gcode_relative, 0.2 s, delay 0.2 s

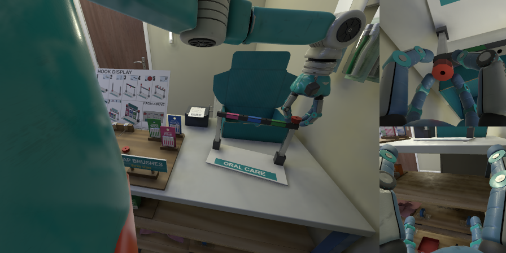R 301 -62 815, 48 88 5, 62 -30 -73, 126, tips 0 -73 123, 72 0 123, 0 72 123, -72 0 123. L 591 217 1037, 0 0 -100, -91 42 0, 35, tips 0 25 123, 24 0 123, 0 -24 123, -25 0 123. Base. Head 57 30. Camera 125 76 1226, 47 73 -50, 84 -54 0

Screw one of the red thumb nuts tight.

T2 G91 G1 X-0.2 Y-0.2 Z0.4 A0.1 B0.0 C25.3 S35.3
